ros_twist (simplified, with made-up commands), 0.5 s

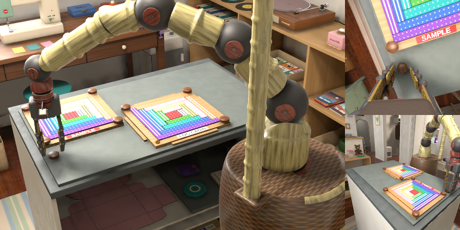R 589 462 53, 0 0 -100, -45 -89 0, 46. Base. Camera -697 990 920, 68 -54 -50, -64 -77 -3

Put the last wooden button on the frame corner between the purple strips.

twist: {linear: {x: 0.002, y: 0.000, z: -0.036}, angular: {x: 0.00, y: 0.00, z: 0.00}}
gripper: {position: 0.046}
cmd_vel: {linear: {x: 0.000, y: 0.000}, angular: {z: 0.000}}
